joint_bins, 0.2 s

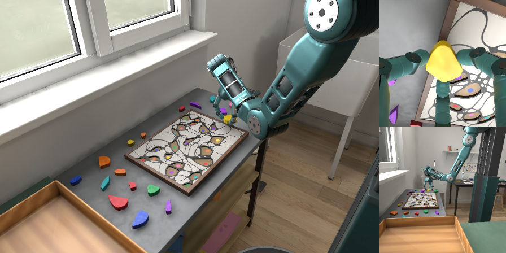R joints 26 17 95 -39 -99 -113, 411 -239 842, 0 0 -100, 23 97 0, 39, tips 0 -28 153, 24 14 153, -24 14 152. Torso joints 692. Base. Camera -17 576 1447, 49 -65 -58, -80 -60 -1

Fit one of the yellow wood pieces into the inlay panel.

114 107 157 143 146 89 41 128 128 128 128 128 128 128 128 128 128 128 128 128
